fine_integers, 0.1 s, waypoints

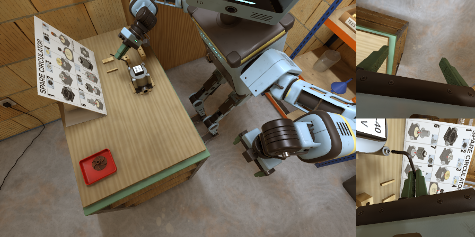R 536 -192 180, 83 20 -51, 45 27 85, 4. L 307 463 232, 0 0 -100, 0 100 0, 110. Base. Camera 589 470 838, -21 -36 -91, -89 46 3
53601,-19214,17979,12551,18913,9476,425,30680,46297,23169,2,31399,5,11000,0,0,0

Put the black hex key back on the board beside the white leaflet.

55092,-22651,20207,9371,20621,7783,0,30712,46303,23111,13,31416,6,11000,3,-16,-8
